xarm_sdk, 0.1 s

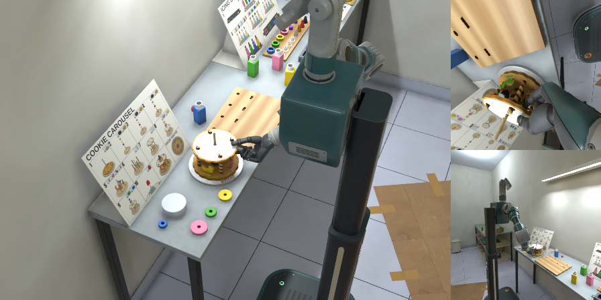R 353 -170 102, 88 46 8, 7 5 -100, 7, tips 16 30 124, 17 60 125, 7 45 64, -10 43 57, -22 41 52. Base. Camera -202 1114 1530, 29 -63 -72, -92 -40 -2
arm.set_servo_cartesian([353.0, -170.5, 102.2, -85.4, 0.7, -62.3])
arm.set_gripper_position(61)
arm.move_thumb(16.3, 30.5, 124.5)
arm.move_index(16.5, 60.0, 125.4)
arm.move_middle(6.7, 44.7, 64.0)
arm.move_ring(-9.9, 42.5, 56.6)
arm.move_little(-21.8, 40.9, 51.6)
base.move(0.0, 0.0, 0.0)

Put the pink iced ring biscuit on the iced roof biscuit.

arm.set_servo_cartesian([352.9, -170.5, 102.1, -85.4, 0.7, -62.3])
arm.set_gripper_position(124)
arm.move_thumb(15.3, 26.4, 124.5)
arm.move_index(15.9, 66.1, 125.4)
arm.move_middle(6.7, 43.7, 69.4)
arm.move_ring(-9.9, 40.7, 61.2)
arm.move_little(-21.2, 39.4, 55.1)
